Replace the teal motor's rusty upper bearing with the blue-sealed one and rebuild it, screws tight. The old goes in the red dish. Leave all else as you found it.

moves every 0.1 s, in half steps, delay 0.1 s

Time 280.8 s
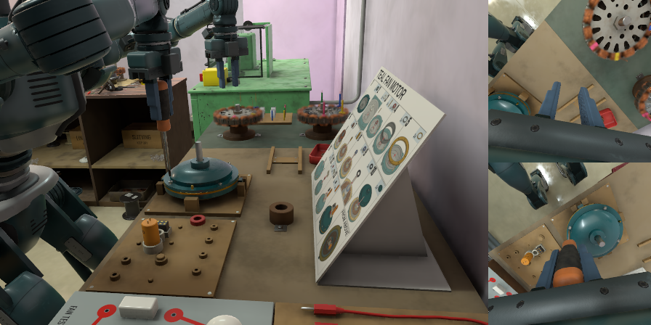C522 R457549441499600499543501590029e448504368 L489551527500600499589500545029e436517577

R499514501
R497528503499504499500
R499524501500516500500
R500508500500528500500
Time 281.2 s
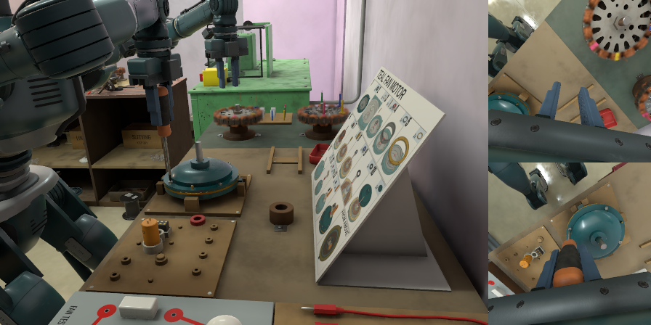C522 R457553442499600499547501588029e448505368 L489551527500600499589500545029e436517577

R500504500500532500500e497488500
R500504500500530500500
R500504500500520500500
hold
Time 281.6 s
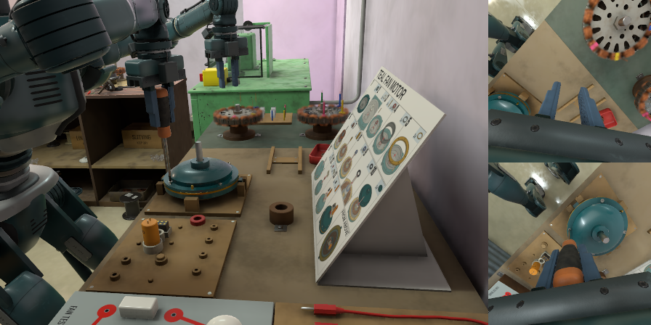C522 R457553442499600499564501577029e448503368 L488551527500600499589500545029e436517577

hold
R500504500500542500500
R500504500500586500500
R500504500500604500500
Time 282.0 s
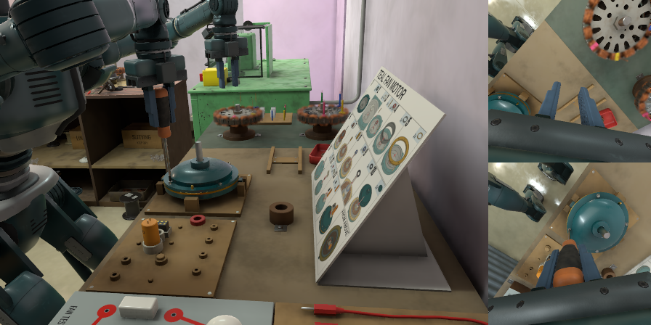C522 R457553442499600499584501554029e448502368 L488551527500600499589500545029e436517577

R500504500500604500500
R501504499500604500500e491476497
R500504500500606500500
R500504500500606500500
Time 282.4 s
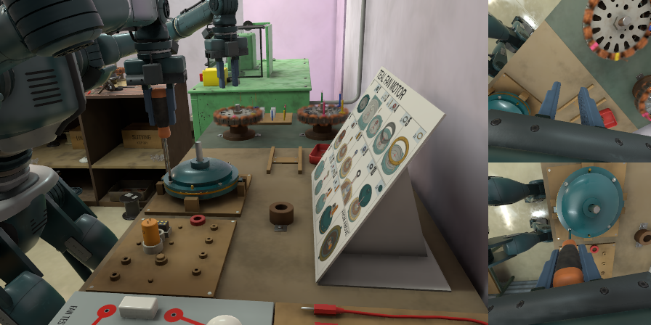C522 R457553442499600499596500472029e446497368 L488551527500600499589500545029e436517577

R500504500499606499500
R500504500500604500500
R500504500501604499500e487470502
R500504500501606499500
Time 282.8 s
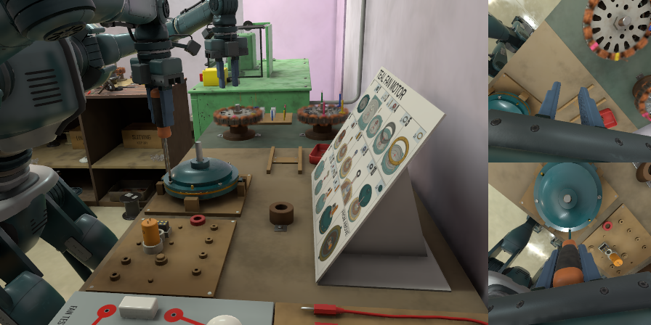C522 R457553441500600500558500418029e444492369 L489551527500600499589500545029e436517577

R501504501499606499500
R501504501499604499500
R501504499500606500500
R501504499501606499500
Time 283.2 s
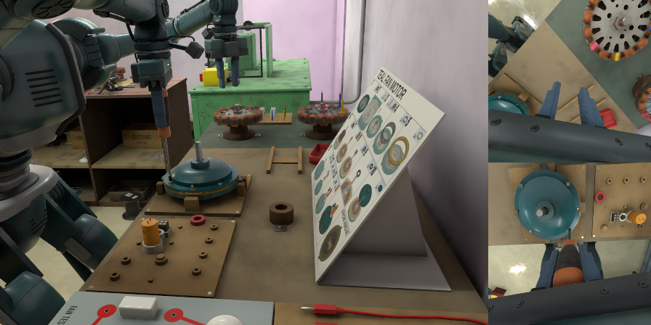C522 R457553442500600499484499401029e442486370 L488551528500600499589500545029e436517577

R501506499499604499500e483466512
R500506500499604499500
R500504500499606499500
R501504499499606499500
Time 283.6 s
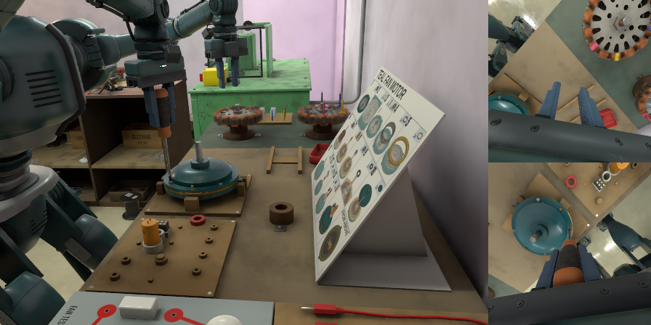C522 R457553442500600499415499448029e438479372 L488551527500600499589500545029e436517577

R501502499500596500500
R501498499
R500494500499500499500
R500492500499446499500
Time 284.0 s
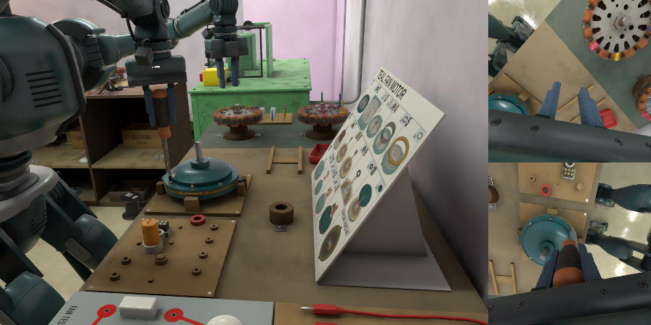C522 R457552442500600499405500469029e436476374 L489551527500600499589500545029e436517577

R500496500500408500500
R500500500500390500500
R501500499500388500500
R500498500500386500500e515528490
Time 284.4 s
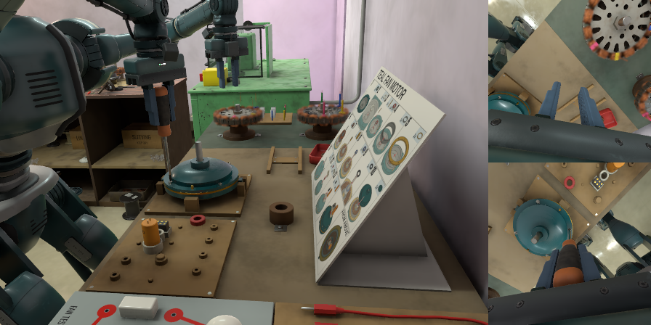C522 R457552441500600499456499410029e440483371 L489551527500600499589500545029e436517577

R500500500500388500500
R500500500500388500500
R500500500500386500500
R500500500500386500500
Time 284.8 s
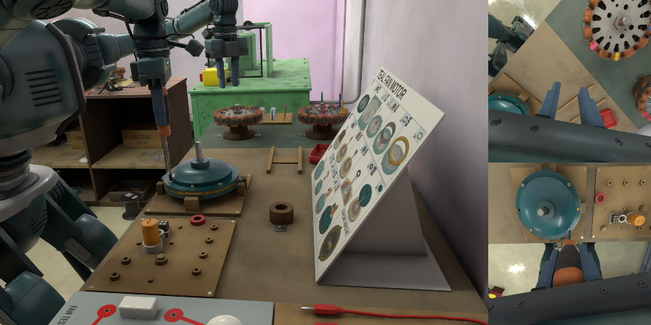C522 R457552441500600499537499407029e443489369 L489551527500600499589500545029e436516577

R500500500500386500500
R500500500500386500500
R500500500500388500500e508522500
R500500500499388501500
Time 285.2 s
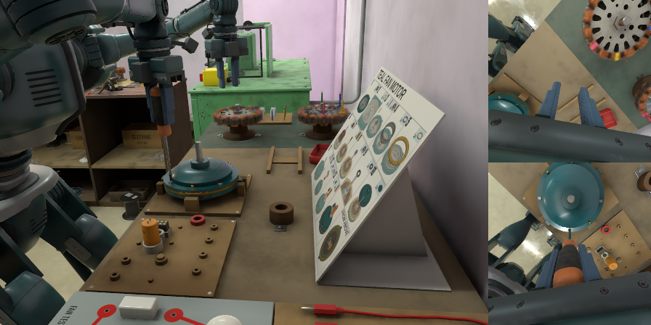C522 R457552441500600500594500465029e445496368 L489551527500600499589500545029e436516577

R499498501500386500500
R500500500500386500500
R500500500500386500500
R500500500500388500500
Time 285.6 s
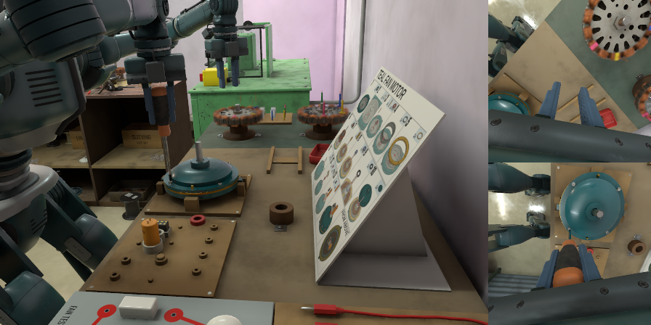C522 R457552442500600499589501546029e447501368 L489551527500600499589500545029e436516577

R500500500500388500500e506518503
R500500500500386500500
R500500500500386500500
R500500500500386500500
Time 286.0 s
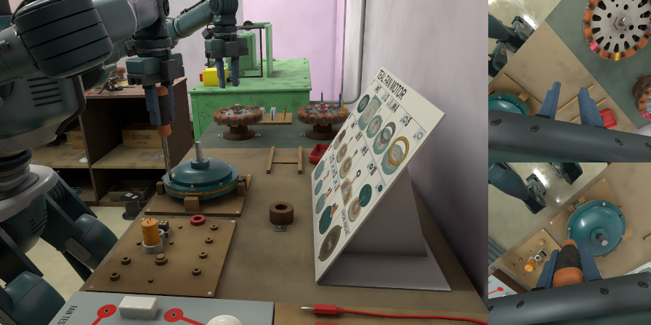C522 R457552441499600499525501597029e449506368 L489551527500600499589500545029e436517577

R500500500500394500500
R500506500500424500500
R500510500499458499500
R500508500499482499500
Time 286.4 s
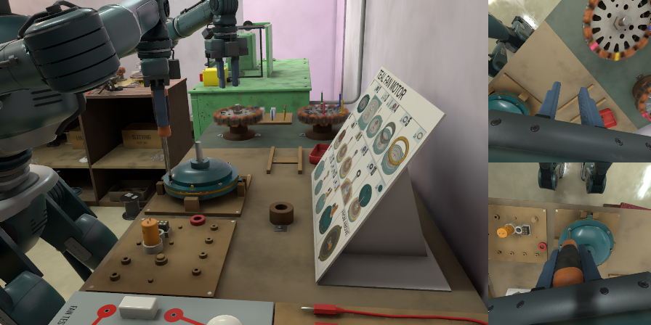C522 R457553442499600499479501598029e450510369 L489551527500600499589500545029e436516577

hold
R501504499500500500500
hold
R500504500500508500500
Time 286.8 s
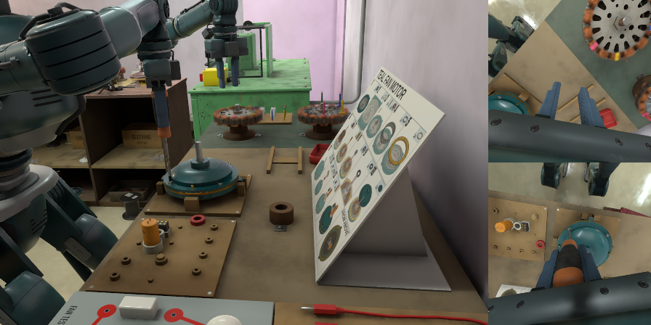C522 R457553442500600499476501597029e450510369 L489551527500600499589500545029e436516577

R500504500500548500500e497490497
R500504500500590500500
R500504500500612500500
R500504500500616500500e494478497
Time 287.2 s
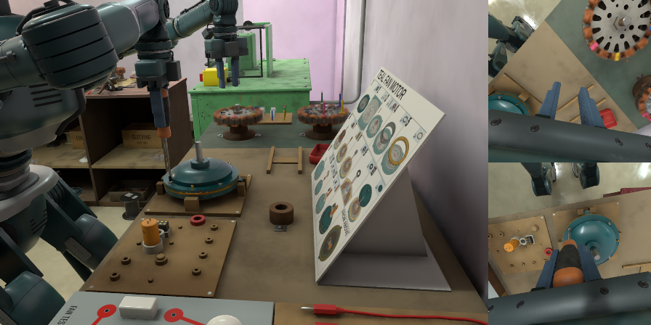C522 R457553442500600499528501596029e449507369 L488551527500600499589500545029e436517577

R500504500500616500500
R500504500500614500500
R500504500500616500500
R500504500500616500500e491476497
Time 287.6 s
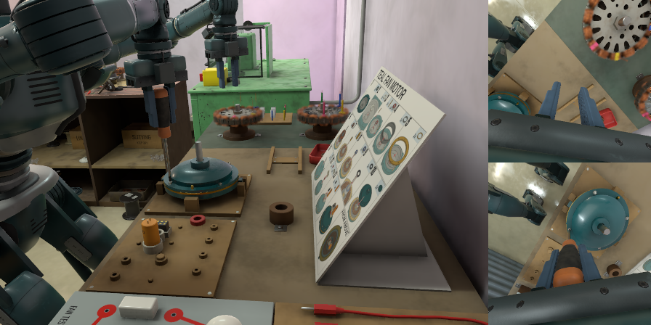C522 R457553442499600499590501544029e448503368 L489551527500600499589500545029e436516577

R500504500500616500500
R500504500500616500500
R500504500500616500500
R500504500501616499500
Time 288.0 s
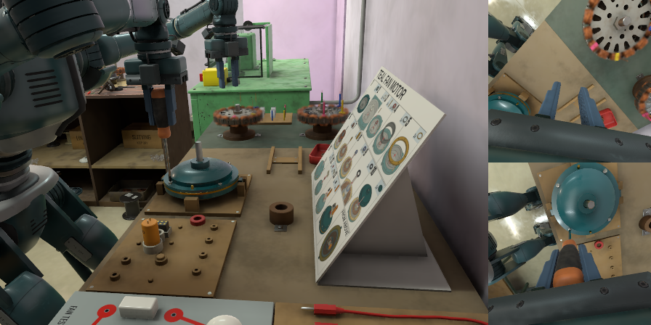C522 R457553442499600499593500462029e446498368 L488551527500600499589500545029e436517577

R500504500501616499500e489470500
R501504501500616500500
R501504501500616500500
R501504501499616499500
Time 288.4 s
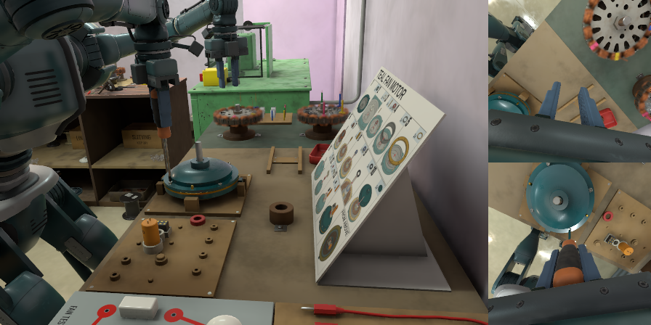C522 R457553442499600499534500406029e444492369 L489551527500600499589500545029e436517577

R500504500500618497500e486466506
R501504499500618497500
R501506499501616499500
R503504500500616500500
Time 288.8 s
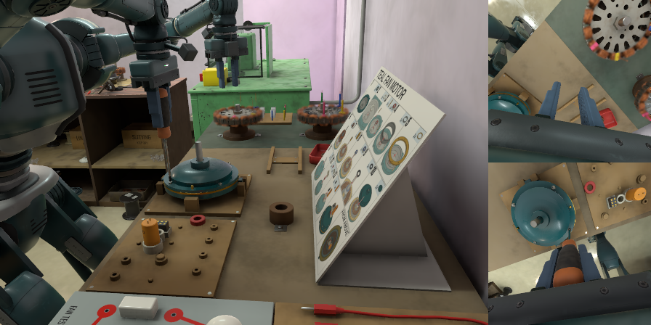C522 R457553442500600500444500417029e441485370 L488551527500600499589500545029e436517577

R503504500499616499500e483462515
R501502499499608499500
R501498499
R501494499499504499500
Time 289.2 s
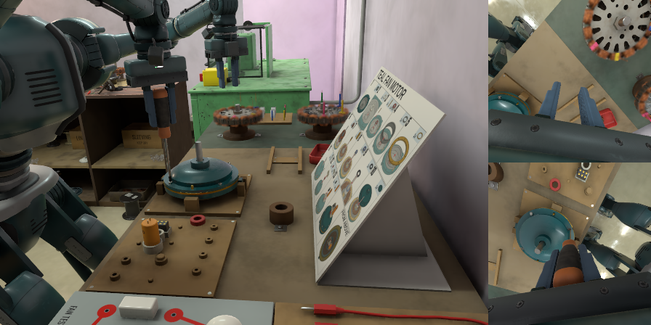C522 R457553442500600499408499460029e438479372 L489551528500600499589500545029e436517577

R501492499500446500500
R500496500500408500500
R500500500500390500500
R500500500500386500500
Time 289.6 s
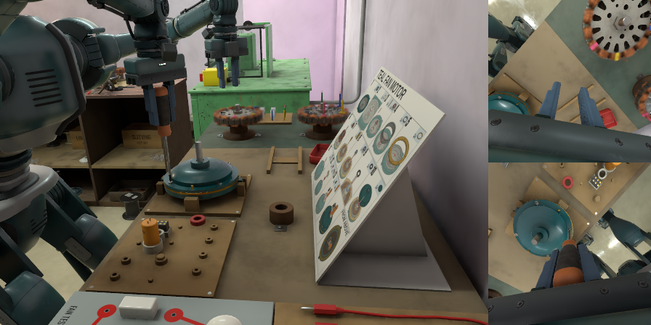C522 R457552442500600499453499412029e441484370 L489551527500600499589500545029e436517577

R500500500500386500500
R500500500500388500500
R500500500500388500500e508524494
R500500500500388500500
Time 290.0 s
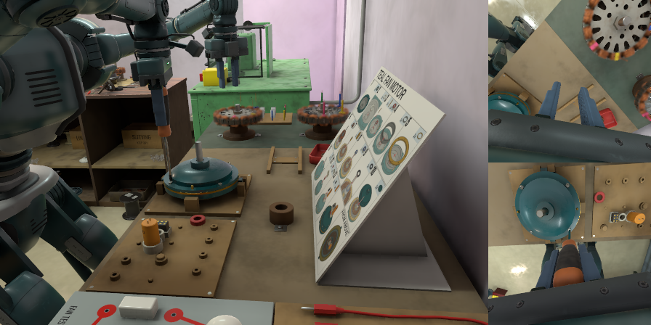C522 R457552441500600499533499406029e444491369 L489551527500600499589500545029e436517577

R500498500500386500500
R500498500500386500500
R500500500500386500500
R500500500500386500500
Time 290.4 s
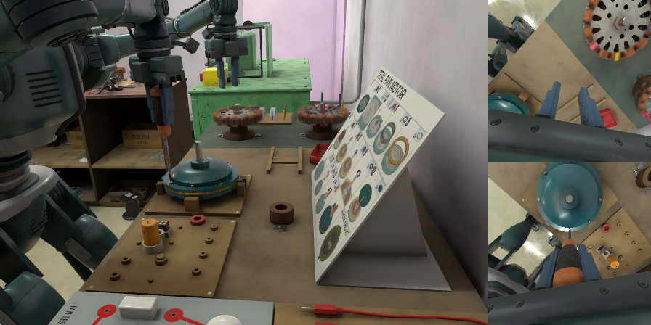C522 R457552442500600499588500452029e446497368 L489551527500600499589500545029e436517577

R500500500500386500500e508522500
R500500500500388500500
R499500501499388501500
R500502500499388501500
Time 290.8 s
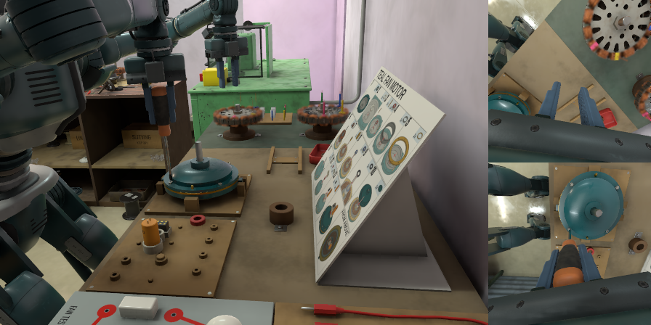C522 R457552442500600499590501543029e448502368 L489551527500600499589500545029e436516577

R500500500500386500500
R500500500500386500500
R500500500500388500500e503512500
R500500500500386500500
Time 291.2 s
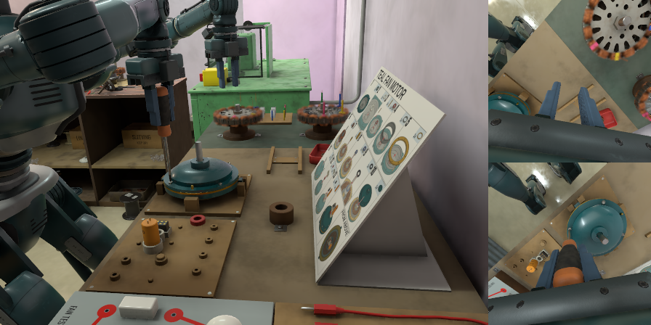C522 R457552442500600499538501592029e449507369 L489551527500600499589500545029e436517577

R499498499500386500500
R500500500500392500500
R500506500500424500500
R500512500500458500500
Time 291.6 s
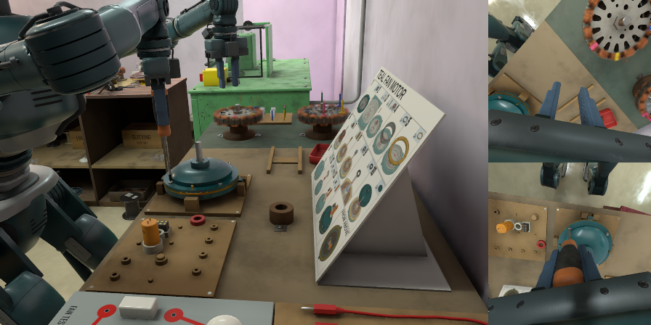C522 R457553441500600499467501594029e450510369 L489551527500600499589500545029e436517577

hold
R500504500500496500500
hold
hold
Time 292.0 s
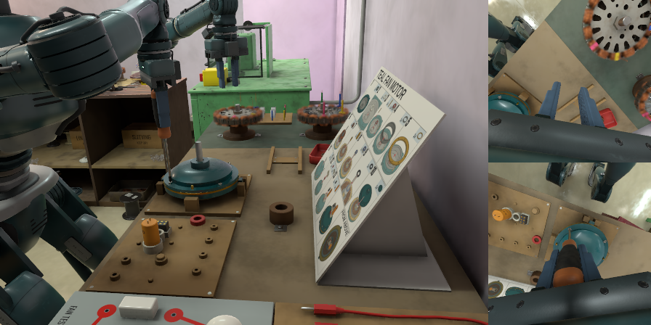C522 R457553442500600499459501591029e450511369 L489551527500600499589500545029e436517577

R500504500500548500500
R500504500500594500500
R500504500500614500500
R500504500500616500500e496482499
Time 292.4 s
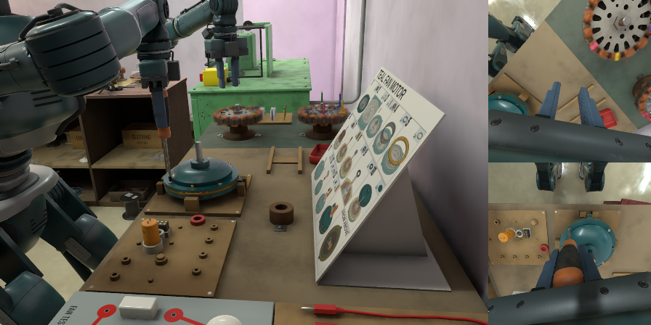C522 R457553442500600499511501599029e449509369 L488551527500600499589500545029e436517577

R500504500500616500500
R500504500500616500500
R500504500500616500500e493476496
R500504500500616500500
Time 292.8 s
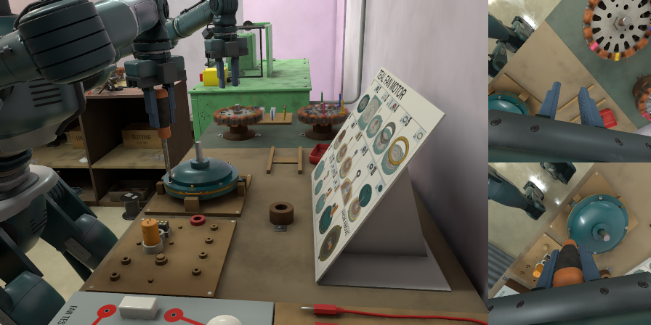C522 R457553442500600499581501558029e448505368 L489551527500600499589500545029e436517577

R500504500500616500500
R500504500500616500500
R500504500500616500500
R500504500500616500500e492474500
